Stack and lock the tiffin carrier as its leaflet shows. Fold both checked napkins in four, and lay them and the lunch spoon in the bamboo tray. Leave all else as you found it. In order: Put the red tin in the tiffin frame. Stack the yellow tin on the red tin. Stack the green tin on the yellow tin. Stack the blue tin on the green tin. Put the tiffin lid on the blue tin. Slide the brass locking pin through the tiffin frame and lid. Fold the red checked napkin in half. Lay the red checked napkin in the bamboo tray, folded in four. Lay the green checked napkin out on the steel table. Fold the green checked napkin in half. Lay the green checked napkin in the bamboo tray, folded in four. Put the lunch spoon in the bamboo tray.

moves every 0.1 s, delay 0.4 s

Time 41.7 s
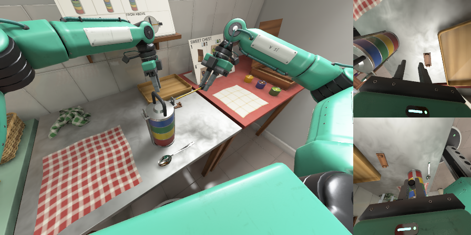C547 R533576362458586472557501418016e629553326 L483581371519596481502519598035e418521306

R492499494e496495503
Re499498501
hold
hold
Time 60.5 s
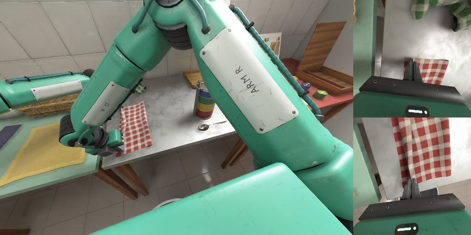C547 R446620313515596523594479528002e507507318 L424618383513596525594480528002e375544289

R492498497e498512508 L493496497
R496497498500500500520e500510508 L491493497
R491493496e499512508 L487484495
R485486494500501500508e498515509 L485475492501502500506
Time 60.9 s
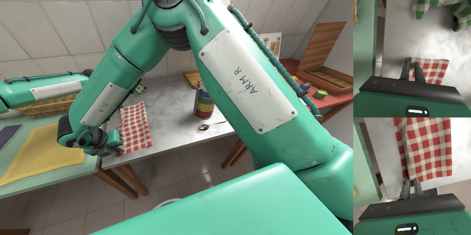C547 R444620313515596523593479529012e506507317 L423618383513596525594480528024e374544288

R487473495500502501500e505513513 L492469488502510501500
R495463502499506502508e514502513 L503470483503520502511
R511471519497520505500 L513481474506534503500
R524485535494534509510 L518494464508546503510
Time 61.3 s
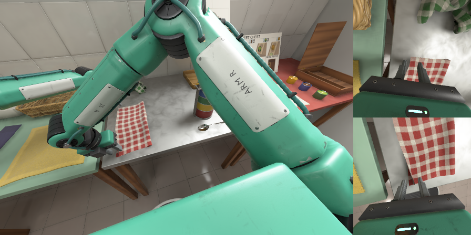C547 R439617311515596522593479529032e506512320 L418613381513596525594479528036e372543285

R530497544493542511500 L518502461509550503500e481515478
R532500548492546512509 L518503461509552503510e485512481
R533500548492547513500 L518502459509552504500e487513483
R533500548492547513509e556503519 L518503459509550504505e490513487
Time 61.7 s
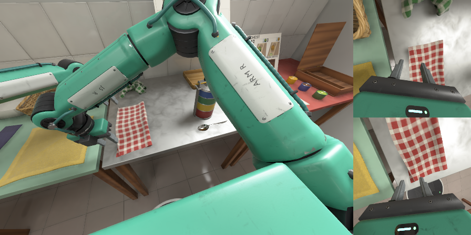C547 R439606315514597518597483515040e512513326 L419604374519595526598481496047e366540278

R531500548492547512500 L517509469507540502500e494512493
R529501546492545511504 L516517481504527501500
R521509536494534509500 L513521492502513501500
R511517523497522506500 L510520498501504501500
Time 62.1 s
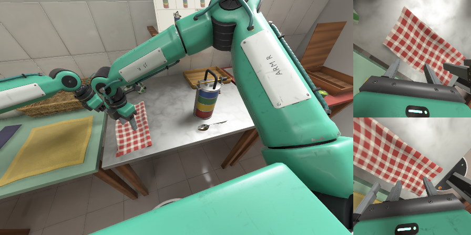C547 R452605335502600500587498450059e537513338 L426605356532593519567492426067e358545268

R502521510499511503500 L505512500500501500500
R498519501
R498512498
hold
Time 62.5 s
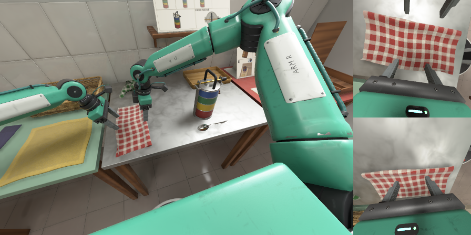C547 R464609355482598493535500406072e557515343 L433613347536593511529501404072e356550267

R501498499500500500500
hold
R500500500 L501500500
R499505500 L503505502
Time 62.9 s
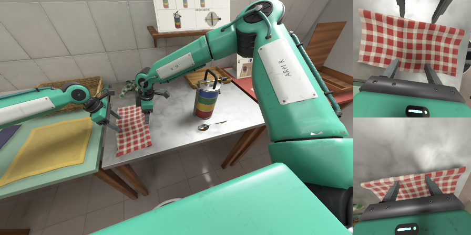C547 R464616357480598494530500404072e557519345 L434615347536593511529500404072e357552268

R497511500501501500500 L505510503
R497514500 L506513503
R498513499500500500500 L506512502
R499507499 L505507500
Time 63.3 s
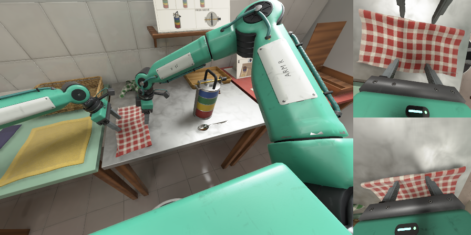C547 R464616357480598493530500404072e557519345 L434615348536593511529500404072e357552268

Re495501500
L501499499
hold
hold
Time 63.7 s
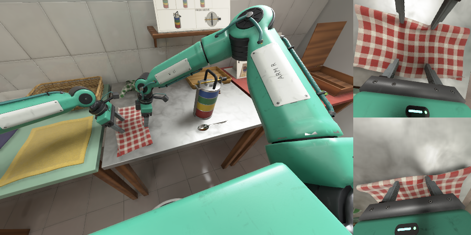C547 R462621357480598494529500404072e554522346 L436621349536593511529500404072e359554271

R501500500 L501500500
R501501499 L501501500500499501500
R501502499 L502502500
R500502499 L502502500
R500502499 L502503500
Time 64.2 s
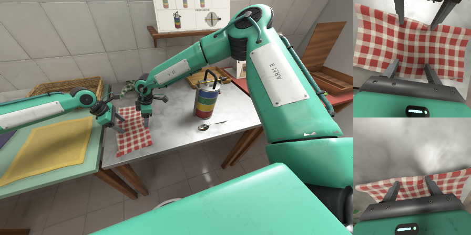C547 R462622357480598494529500404072e553522346 L436621349536593511529500404072e359555271

R500502499500500500490 L501503499500500500490
R500503499500500500490 L501503499500500500490
R499503499500500500490 L500503499499500500490
R500502500500500500490 L500503499499500500490
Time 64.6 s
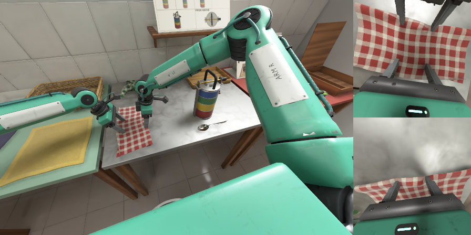C547 R462623357480598494529500404072e553522346 L436621349535593511530500405072e359555272

R501502500500500500490 L501503500500500500490
R501503499501500500490 L501503499500500500490
R501503499501500500490 L500503498500500500490
R501502499500499500490 L500503499499500500490
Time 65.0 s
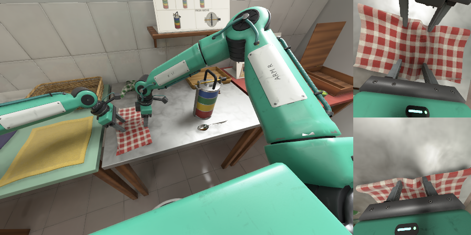C547 R462623357480598494529500404056e552523346 L436621350535593511530500405056e359555272

R501502500500500500490 L501503500499500500490
R501503500500500500490 L501503499500500500490
R501502499500500500490 L500504498500500500490
R500502499500500500490 L500504498499500500490
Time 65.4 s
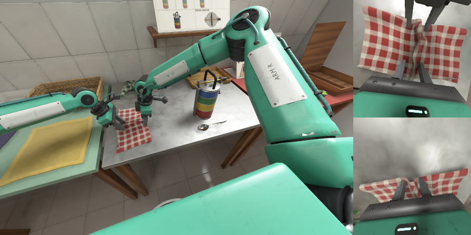C547 R461623357480598494529500404036e552523346 L436621350536593512530501404036e359555272

R500502499500500500492 L500504499499500501492
R501502499500500500493 L500504499499500501493
hold
R501504499 L501504499500500500500
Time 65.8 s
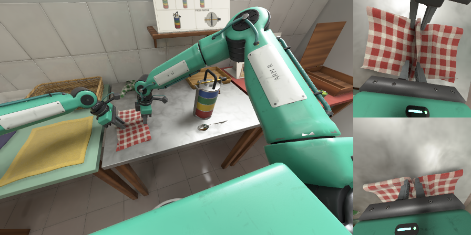C547 R461623357480598494529500404017e552523346 L436621350536593512530501404017e359555272

hold
R501502499 L500502499
R501493499500500500490 L500493499
R501481499 L501481500
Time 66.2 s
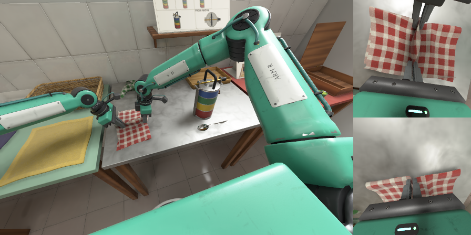C547 R461623357480598494529500404005e552523346 L436621350535593511529500404004e359555272

R501466498 L501465499
R502455498 L502454499e500480497
R503451499 L503451499500500498500e501480498
R505451500500500499500 L505451500501500496500e501484498
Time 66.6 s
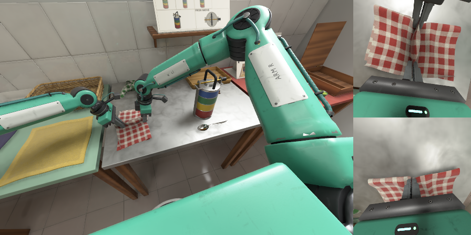C547 R461621357480598494529500404002e553522346 L436620349535593511529500404004e359555271

R506450501 L507451501501500496500e502485499
R509450501 L510450502501500496500e504485502
R516455502500499499500 L517454502502499496500e506486505
R524461503500498499500 L524461502502498496500e509486509
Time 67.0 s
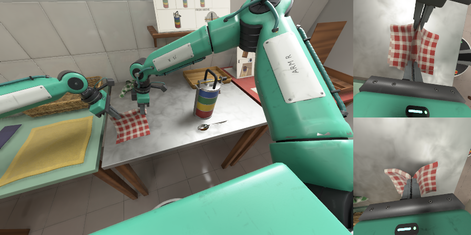C547 R462604357480598494529501404002e557514342 L436602349537592511530500404004e359547270

R534471506500496499500 L535471503501497496500e512489514
R542480509500495499500 L544479505501495496500e517489520
R548486510500494499500 L550485505501494495500e519488521
R549489510501494499500 L551488504502494495500e521489522
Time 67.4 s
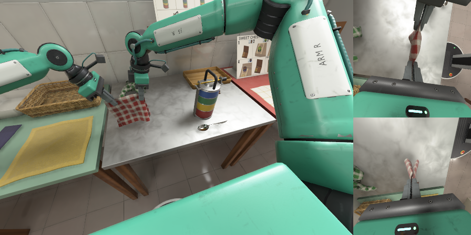C547 R466583358482598494530500404002e564506338 L441582350542590514530500405004e360540270

R540491507501495499500 L542491503502495496500e517494518
R527494504500496499500 L528494502502496496500e512497512
R512497502 L513497501
R503499500
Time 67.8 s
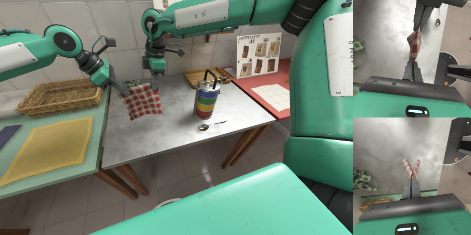C547 R483573361483598493536500407002e580504335 L458572352547586518537499407004e367534277

hold
hold
hold
hold
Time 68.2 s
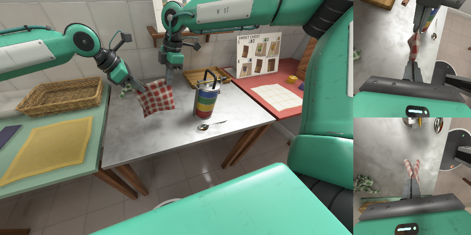C547 R495570364484598493542500409002e590505332 L472569353550584523542500409004e372531282

hold
hold
L500500498
hold
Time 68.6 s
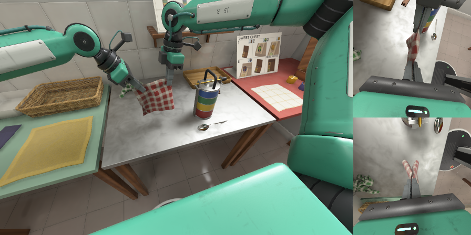C547 R496570364484599493542500409002e590505332 L472569353550583523542500409004e372532282

hold
hold
hold
B503496499
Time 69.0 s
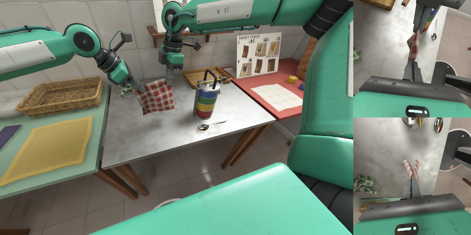C547 R496570364484599493542500409002e590505332 L472569353550583523542500409004e372532282

L500499499 B510489496
B518480493
L503501503500500500500 B525471490
B531464487
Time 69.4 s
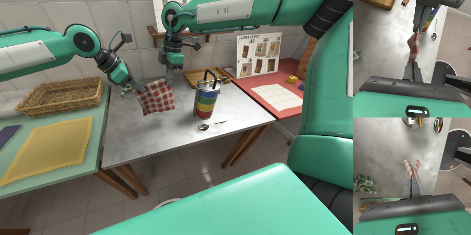C547 R496571364484598493542500409002e590505332 L472569353550583523542500409004e372532282

B536458485
B539454484
B541453484
B542452483
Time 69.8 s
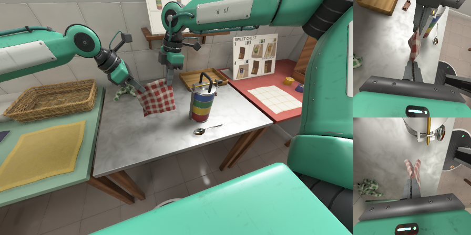C547 R496570364485599493542500409002e591505333 L472569354551583523542500409004e373532283

B541452483
B538455484
B535460486
B530465488
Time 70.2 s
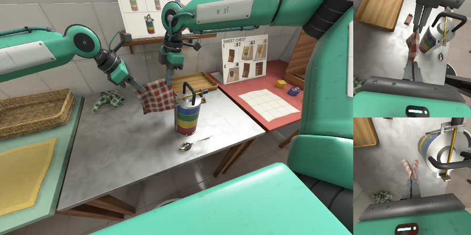C547 R496571364484599493542500409002e590505333 L472569353551583523542500409004e372532282

B524472490
B517481493
B509490496
hold
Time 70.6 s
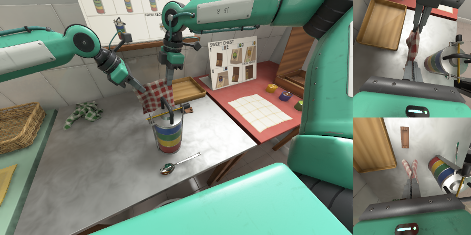C547 R496571363484598493542500409002e590505332 L472569353550583523542500409004e371532281

hold
hold
hold
hold
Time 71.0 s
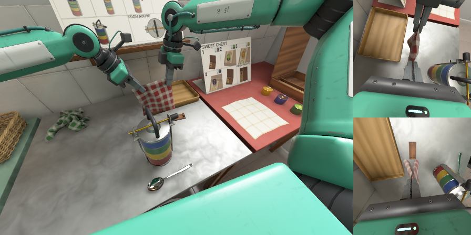C547 R495571363484598492542500409002e589505331 L471569352550583523542500409004e371532281

hold
hold
hold
hold
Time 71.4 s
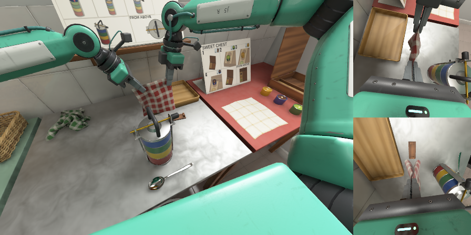C547 R496570364484599493542500409002e590505333 L472569353551583523542500409004e372532282

hold
hold
hold
hold
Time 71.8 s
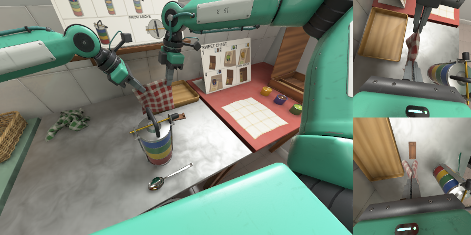C547 R496570364484599493542500409002e590505332 L472569353551583523542500409004e372532282

hold
hold
hold
hold
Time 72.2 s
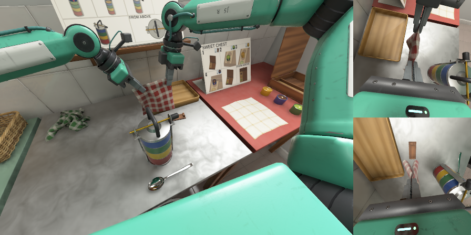C547 R496571364484598493542500409002e590505332 L472569353551583523542500409004e372532282

hold
hold
hold
hold
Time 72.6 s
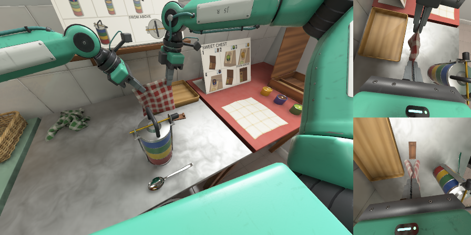C547 R496571364484599493542500409002e590505332 L472569353551583523542500409004e372532282

hold
hold
hold
hold
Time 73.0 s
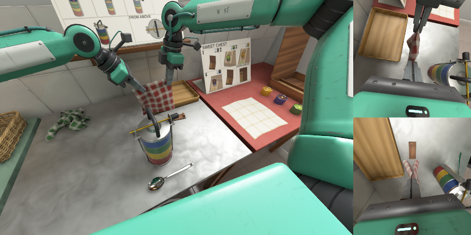C547 R496571364484599493542500409002e590505332 L472569353551583523542500409004e372532282

hold
R510500503501500501500 L511500503501500501500
R523502509503500501500 L523502508503500501500
R538503515505500502500 L538503514505500502500
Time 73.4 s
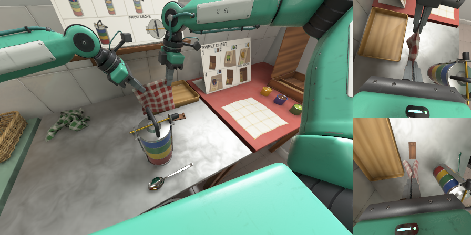C547 R496571364484599493542500409002e590505332 L472569353551583523542500409004e372532282

R547504518506500503500e540512489 L547504518506500503500e537489528
R552504520507500502500e541513486 L551504519507500502500e541488528
R552504520507500501500e539515486 L551503519508500501500e542493526
R550504520507500500500e537517485 L550504519508500501500e544496525
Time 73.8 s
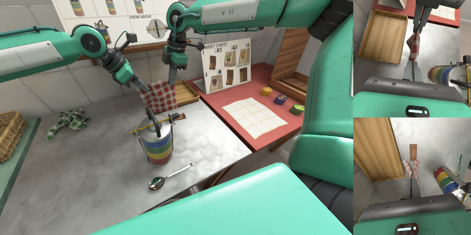C547 R500571366484599495542502409002e595507332 L477570355550583525542502409004e376531285

R547506520508500500500e535524487 L548505520508500501500e544497523
R536513521510500502500e530530492 L537513521510500502500e536501518
R522522524513501503500e522527496 L523522524513500503500e527505514
R503531529514501503500e507519504 L503531528515500503500e514511510
